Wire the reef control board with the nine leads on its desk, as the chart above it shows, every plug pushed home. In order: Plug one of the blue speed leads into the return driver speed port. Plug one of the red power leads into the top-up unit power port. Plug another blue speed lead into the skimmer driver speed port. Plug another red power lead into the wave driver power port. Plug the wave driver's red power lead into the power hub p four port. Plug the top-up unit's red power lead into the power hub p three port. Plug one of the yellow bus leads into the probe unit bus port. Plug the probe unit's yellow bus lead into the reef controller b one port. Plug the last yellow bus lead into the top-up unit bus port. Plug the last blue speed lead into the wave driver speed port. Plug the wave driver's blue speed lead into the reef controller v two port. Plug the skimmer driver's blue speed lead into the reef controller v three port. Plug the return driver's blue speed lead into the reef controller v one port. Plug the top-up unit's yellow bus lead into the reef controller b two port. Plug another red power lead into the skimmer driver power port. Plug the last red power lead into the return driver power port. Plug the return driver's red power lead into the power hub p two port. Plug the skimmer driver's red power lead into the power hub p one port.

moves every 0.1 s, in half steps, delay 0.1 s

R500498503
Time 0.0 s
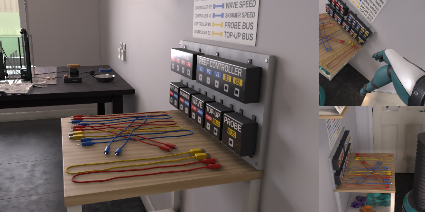C515 R461479383500600500589500546096t515488623i521606624m504606625r487607622l472604602e390419311

Rm500498500
Ri498500500m500481499r500489501l500498501
Ri496500500m500456485r500458494l502476507
Ri495500500m502446462r502437467l506446496
Rm502461457r503451448l507440467
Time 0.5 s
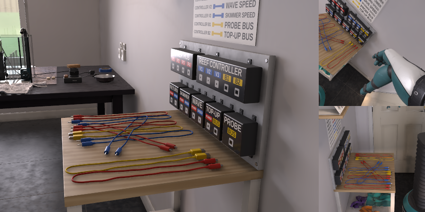C515 R461479383500600500589500546085t515488623i518605624m504570616r487574619l473587608e390419311

Ri498500500m502484471l505464455
Rl501491466
Rm500499494l500501485
Rt500501500i500499500m500500495r500501495
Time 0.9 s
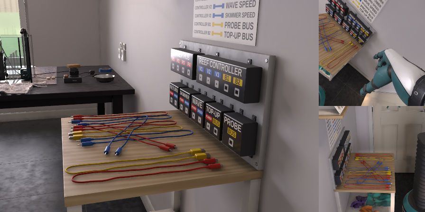C515 R461479383500600500589500546071t515488623i515605624m506543579r490539571l479538563e390419311

R501486519516506505500t500512501i500489501
R506472542541514515500t500515501i500487501
R509460560558520522500t500513498i500485494
R510458565565522524500t500511492i500486486
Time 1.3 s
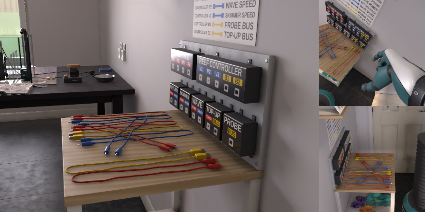C515 R461476389494598518592498540052t515501624i515593625m506543574r490540566l479539560e392420309

R515454558566524526500t501512484i501488484
R523446545564526527500t501510486i501490490
R530440535564528530500t500511490i501490496
R532438531564528530500t501511496i501490499
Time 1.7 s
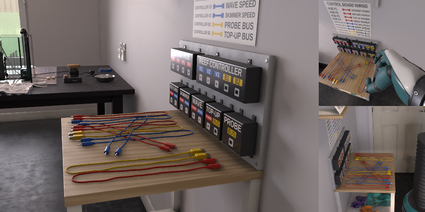C515 R465465401485578560597501523029t516516609i516575608m506543574r490540566l479539560e398425304

R525454524549522523500t501506499i501495500
R511476515t501507500i501496500
Rt499499500i500497499r500500499l500501499
R498496504500500500500t500508497i502487495m500500497r500500497l501501498
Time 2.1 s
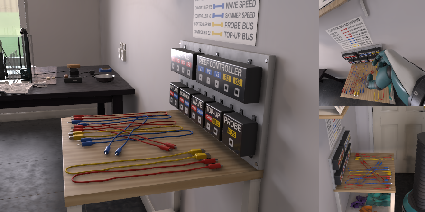C515 R469457405484557581599509512015t517526607i518567608m506543574r490540566l479539560e402430301

Rt500501500i500499500m500500501r500501500l501500500
Rt501501500m500500501r500500501l500500501
Ri499506502
hold
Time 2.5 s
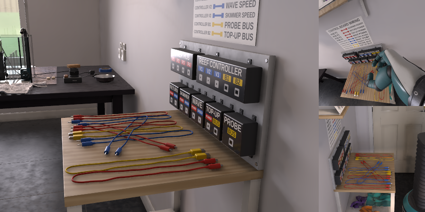C515 R469457405484556581599510512011t517528606i518564607m506543574r490540566l479539559e402430301

R498496507
R496496508
hold
hold
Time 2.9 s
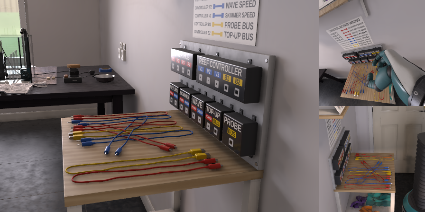C515 R469457406484557581599509512012t518527606i518566608m506543574r490540566l479539560e402429302

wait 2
R500496503503500500500
R501494504505502504500
R502492506511506509500
R505488506519508513500
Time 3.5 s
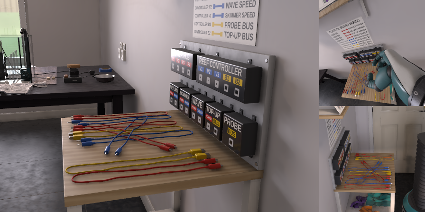C515 R469457406484555582599510512012t518527606i518566608m506543574r490540566l479539560e402430301

R509486506526510518500
R514482505532514524500
R517480503538516529500
R520478500545518534500
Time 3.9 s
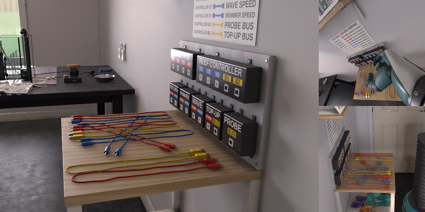C515 R471454406485538591598521508012t518527606i518566608m506543574r490540566l479539560e405433299

R526478496551522539500
R533480491556524546500
R540482483561524552500
R544488475565526559500
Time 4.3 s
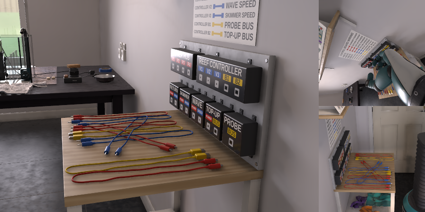C515 R476449406492507599591540505012t518527606i518566608m506543574r490540566l479539560e409442293

R551498468569528564500
R556508462571528570500
R560524454574528575500
R561540448576530581500
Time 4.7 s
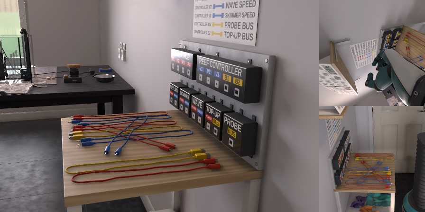C515 R488447398521458588565574519012t518527606i518566608m506543574r490540566l479539560e415457288

R560560446580530585500
R554580448579530588500
R545600450580532593500
R534620455580532595500
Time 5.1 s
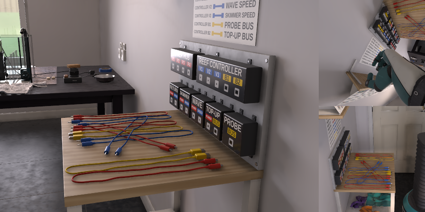C515 R500455386561443556530581550012t518527606i518566608m506543574r490540566l479539560e419476284

R525640460579534601500
R519670459576540608500
R515686457562542608500
R512688452543540603500e493562508
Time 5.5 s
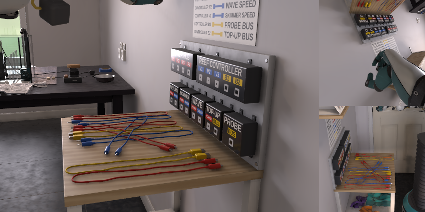C515 R509488373599489509497545589012t518527606i518566608m506543574r490540566l479539560e420498284

R504674448524536591500e494536505
R493660446513532582500e491522501
R479648448509528577500e492512499
R465636452510524575500e497508500
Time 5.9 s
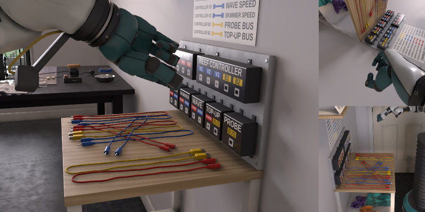C515 R510527361585552488500522598012t518527606i518566608m506543574r490540566l479539560e419509285

R451622459509522570500e497506500
R440610465508520569500
R432598471510520567500
R427582479510518565500
